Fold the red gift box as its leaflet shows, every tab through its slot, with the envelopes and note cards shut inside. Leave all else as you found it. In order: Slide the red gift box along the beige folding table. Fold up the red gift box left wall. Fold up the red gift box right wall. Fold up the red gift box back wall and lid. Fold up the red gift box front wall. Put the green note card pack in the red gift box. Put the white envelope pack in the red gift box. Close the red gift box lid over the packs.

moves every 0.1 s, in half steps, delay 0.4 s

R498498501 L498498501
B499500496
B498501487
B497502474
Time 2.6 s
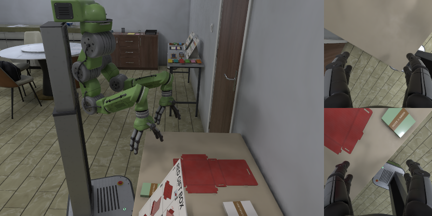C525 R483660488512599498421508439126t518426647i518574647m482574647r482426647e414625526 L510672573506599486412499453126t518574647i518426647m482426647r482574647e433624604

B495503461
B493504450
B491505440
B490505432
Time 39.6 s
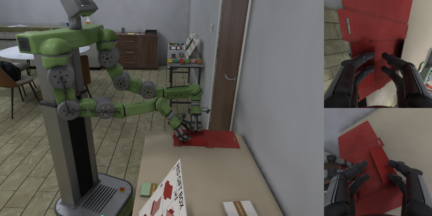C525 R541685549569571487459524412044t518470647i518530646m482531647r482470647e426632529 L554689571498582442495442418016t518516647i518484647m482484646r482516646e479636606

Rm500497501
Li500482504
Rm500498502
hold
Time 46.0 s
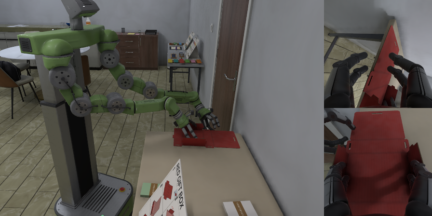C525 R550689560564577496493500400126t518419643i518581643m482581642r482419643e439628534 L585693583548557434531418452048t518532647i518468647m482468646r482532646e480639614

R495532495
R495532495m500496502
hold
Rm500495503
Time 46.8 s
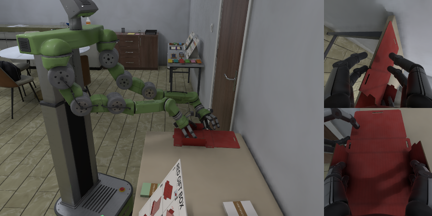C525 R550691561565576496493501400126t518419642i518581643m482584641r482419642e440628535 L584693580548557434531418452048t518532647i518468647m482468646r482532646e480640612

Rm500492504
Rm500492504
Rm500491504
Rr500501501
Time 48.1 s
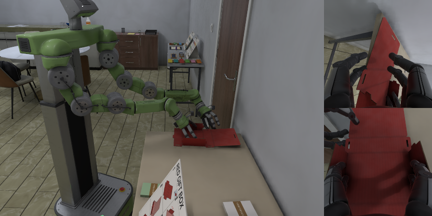C525 R550691561564576496493500400126t518419642i518581643m482583642r482418642e440628535 L584687579546557432512420441048t518532647i518468647m482466647r482532646e480639612

Rm500487506 L485482495513524478500m500506499
Rr500504502 L483484496514524480500m500507499
L481484496514524480500m500507499
Rm500486506 L479486497511522479500m500507499
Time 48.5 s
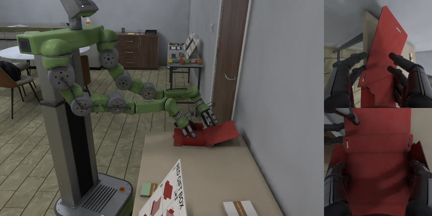C525 R550691560564576496493500400126t518419642i518581643m482583642r482418642e440628535 L582683578544557430488427433048t518532647i518468647m482464647r482532646e479640612

L478488495511522479500
Rm500485506 L476490495511524479500m500506499
Rr500505503 L477492497511524479500m500506499
L475494500511522479500
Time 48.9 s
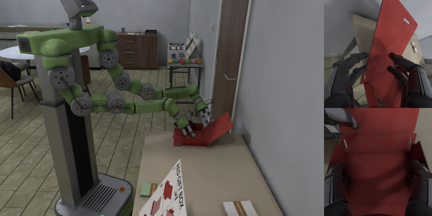C525 R550691561565576496493500400126t518419642i518581643m482583642r482418642e440628535 L578680577541557429465438430048t518532647i518468647m482467647r482532646e476641612

Rm500484506 L477494499512522481500
L477496499510520481500
Rr500506503 L480498501508518482500m500504499
L480500501507518486500
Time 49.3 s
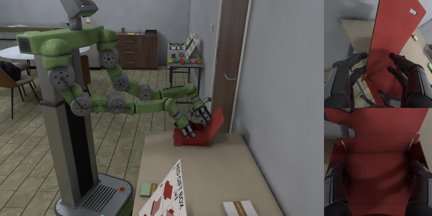C525 R550691560565576495493500400126t518419642i518581643m482583642r482417642e440628535 L573677576538557427444452433048t518532647i518468647m482468647r482532646e473644612

Rm500483507r500507503 L480500501507516486500
L482500500505512488500m500503499
L482500500504508493500
L482500502503504497500
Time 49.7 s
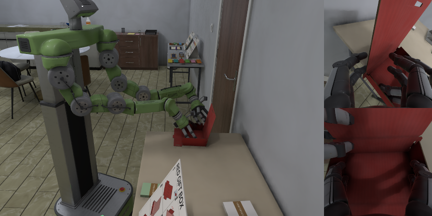C525 R550691560565576495493500400126t518419642i518581643m482583642r482417642e440628535 L568677576536557426428466439048t518532647i518468647m482469647r482532646e470646612

Rm500482507r500508504 L480502503502502500500
L484502502500502500500
Rm500482507r500509504 Lm500510498
Rm500482507 L502504501499496506500m500513498
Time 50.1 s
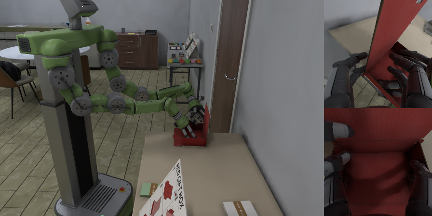C525 R550691560565576496493500400126t518419642i518581643m482583642r482417642e440628535 L564676576534557425421474444048t518532647i518468647m482465647r482532646e467648612

Rr500510505 L518504500497490513500m500514498
L527502508493486516500m500514498
Rm500481507r500511505 L531502526493484514500m500511498
L519504547
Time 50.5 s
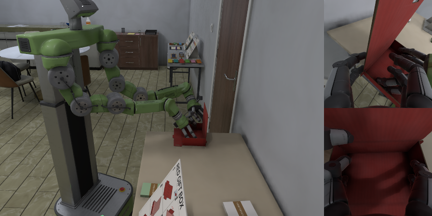C525 R550691561565576496494500400126t518419642i518581643m482582642r482417641e439628535 L562676577534557425420475446048t518532647i518468647m482462647r482532646e465649612

Rr500512505 L497506564501500498500m500498500
Rm500481508 L474508564505508486500m500493502
L454512542507516478500m500492502
Rm500480508r500513505 L442516524508520473500
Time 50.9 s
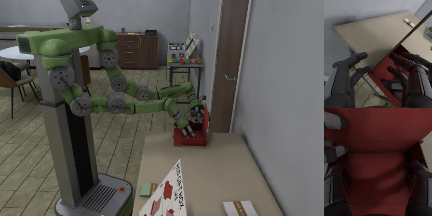C525 R550691561565576496494500400126t518419642i518581643m482582642r482417642e440628535 L567676580535557425428466440049t518533647i518468647m482476645r482532646e470646613

L437518519508520473500
L437518519508520473500
Rm500479508r500513506 L439516519508520473500
Rr500514506 L439516519506522474500
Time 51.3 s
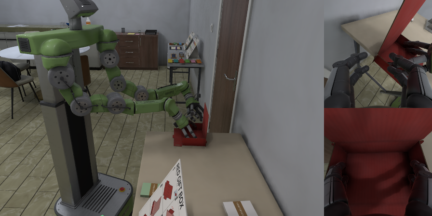C525 R550691561565576496494500400126t518419642i518581643m482583642r482417642e439628535 L560678592536555425420477445048t518532647i518468647m482470647r482532646e466648617

L439518519506522474500
R497534495m500478507 L442526514507520478500
Rr500515506 L445538503507518488500
L462550488505512505500
